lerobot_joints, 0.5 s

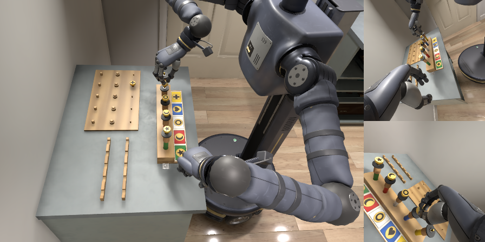R joints 92 30 -93 134 48 -89 93, 423 -27 160, 9 3 -100, 97 21 10, 4, tips 15 37 124, 24 57 125, 6 56 124, -10 40 66, -21 39 60. L joints 25 71 -1 102 110 -98 -54, 413 390 204, 0 0 -100, -21 98 0, 31, tips 15 -24 124, 24 -70 125, 6 -70 125, -10 -40 66, -21 -39 60. Torso joints 675. Base. Camera 571 695 829, -19 -61 -77, -98 21 8
{"right_j1.pos": 91.9, "right_j2.pos": 30.3, "right_j3.pos": -92.7, "right_j4.pos": 134.4, "right_j5.pos": 47.6, "right_j6.pos": -89.2, "right_j7.pos": 93.1, "right_grip.pos": 4, "right_thumb_x.pos": 15.1, "right_thumb_y.pos": 37.1, "right_thumb_z.pos": 124.4, "right_index_x.pos": 23.7, "right_index_y.pos": 56.6, "right_index_z.pos": 124.9, "right_middle_x.pos": 6.2, "right_middle_y.pos": 56.2, "right_middle_z.pos": 124.5, "right_ring_x.pos": -9.7, "right_ring_y.pos": 40.2, "right_ring_z.pos": 65.9, "right_little_x.pos": -21.3, "right_little_y.pos": 38.8, "right_little_z.pos": 59.8, "left_j1.pos": 24.8, "left_j2.pos": 71.3, "left_j3.pos": -0.5, "left_j4.pos": 102.0, "left_j5.pos": 110.2, "left_j6.pos": -98.2, "left_j7.pos": -54.3, "left_grip.pos": 32, "left_thumb_x.pos": 14.9, "left_thumb_y.pos": -23.9, "left_thumb_z.pos": 124.5, "left_index_x.pos": 24.1, "left_index_y.pos": -69.5, "left_index_z.pos": 125.4, "left_middle_x.pos": 6.1, "left_middle_y.pos": -69.7, "left_middle_z.pos": 125.1, "left_ring_x.pos": -9.7, "left_ring_y.pos": -40.3, "left_ring_z.pos": 65.8, "left_little_x.pos": -21.4, "left_little_y.pos": -38.6, "left_little_z.pos": 59.7, "t1.pos": 675.2, "forward.pos": 0.0, "left.pos": 0.0, "turn_left.pos": 0.0}

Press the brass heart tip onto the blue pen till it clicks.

{"right_j1.pos": 89.9, "right_j2.pos": 30.4, "right_j3.pos": -94.6, "right_j4.pos": 134.1, "right_j5.pos": 45.2, "right_j6.pos": -88.4, "right_j7.pos": 93.3, "right_grip.pos": 6, "right_thumb_x.pos": 15.0, "right_thumb_y.pos": 36.0, "right_thumb_z.pos": 124.1, "right_index_x.pos": 23.9, "right_index_y.pos": 57.0, "right_index_z.pos": 125.5, "right_middle_x.pos": 6.2, "right_middle_y.pos": 57.5, "right_middle_z.pos": 125.7, "right_ring_x.pos": -9.8, "right_ring_y.pos": 40.4, "right_ring_z.pos": 66.4, "right_little_x.pos": -21.2, "right_little_y.pos": 38.9, "right_little_z.pos": 60.2, "left_j1.pos": 26.2, "left_j2.pos": 70.9, "left_j3.pos": -1.7, "left_j4.pos": 101.4, "left_j5.pos": 109.9, "left_j6.pos": -98.6, "left_j7.pos": -54.3, "left_grip.pos": 32, "left_thumb_x.pos": 15.5, "left_thumb_y.pos": -23.8, "left_thumb_z.pos": 124.0, "left_index_x.pos": 24.1, "left_index_y.pos": -69.3, "left_index_z.pos": 125.4, "left_middle_x.pos": 6.1, "left_middle_y.pos": -69.7, "left_middle_z.pos": 125.0, "left_ring_x.pos": -9.8, "left_ring_y.pos": -40.0, "left_ring_z.pos": 65.2, "left_little_x.pos": -20.7, "left_little_y.pos": -39.4, "left_little_z.pos": 58.8, "t1.pos": 674.2, "forward.pos": -0.1, "left.pos": 0.0, "turn_left.pos": 0.0}
